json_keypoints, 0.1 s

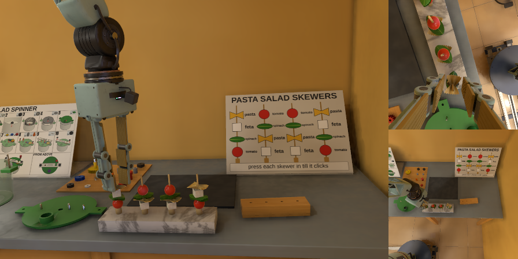R 536 288 130, 0 0 -100, -85 -53 0, 39. Base. Camera 405 -496 404, 40 89 -21, 90 -42 -6
{"arm": {"points": [535.4, 288.2, 249.6, 560.9, 303.9, 129.7, 510.3, 272.7, 129.6]}, "base": [0.0, 0.0, 0.000]}

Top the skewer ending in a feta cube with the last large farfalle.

{"arm": {"points": [535.4, 288.2, 258.6, 560.9, 303.9, 138.7, 510.3, 272.7, 138.6]}, "base": [-0.1, 0.1, 0.000]}
